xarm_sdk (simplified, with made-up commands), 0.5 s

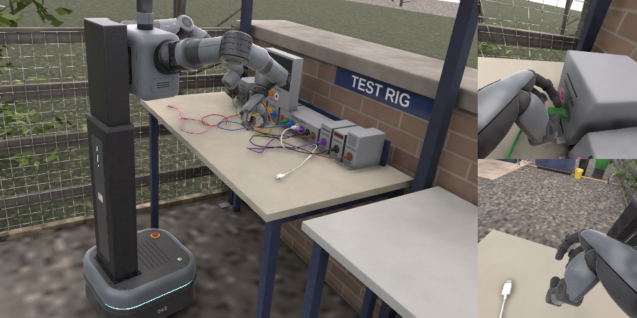R 278 -436 991, 5 -47 -88, -97 19 -15, 18, tips 17 23 108, 26 71 109, 6 44 75, -13 40 67. L 731 218 885, 70 -7 -71, -3 -100 6, 1, tips 12 -34 107, 25 -57 111, 6 -46 63, -14 -43 56. Base. Camera -772 -1588 1568, 59 70 -41, 78 -62 7
right.set_servo_cartesian([278.0, -436.5, 990.9, -170.3, -26.7, -105.3])
right.set_gripper_position(161)
right.move_thumb(17.3, 22.5, 107.8)
right.move_index(26.1, 70.5, 109.1)
right.move_middle(5.6, 43.9, 74.5)
right.move_ring(-13.1, 40.0, 67.0)
left.set_servo_cartesian([730.7, 217.9, 884.8, 175.3, -44.6, 1.3])
left.set_gripper_position(13)
left.move_thumb(11.6, -33.5, 107.4)
left.move_index(24.8, -57.4, 111.2)
left.move_middle(5.6, -45.5, 63.3)
left.move_ring(-13.6, -43.1, 56.5)
base.move(0.0, 0.0, 0.0)

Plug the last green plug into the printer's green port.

right.set_servo_cartesian([279.4, -436.7, 990.4, -170.4, -26.7, -105.3])
right.set_gripper_position(163)
right.move_thumb(17.3, 22.3, 107.8)
right.move_index(25.8, 70.7, 109.1)
right.move_middle(5.6, 43.9, 74.6)
right.move_ring(-13.0, 40.0, 66.9)
left.set_servo_cartesian([738.8, 213.6, 883.0, 171.5, -44.1, 4.3])
left.set_gripper_position(0)
left.move_thumb(21.7, -59.5, 91.8)
left.move_index(22.8, -31.2, 89.7)
left.move_middle(5.6, -45.5, 63.4)
left.move_ring(-13.6, -43.1, 56.6)
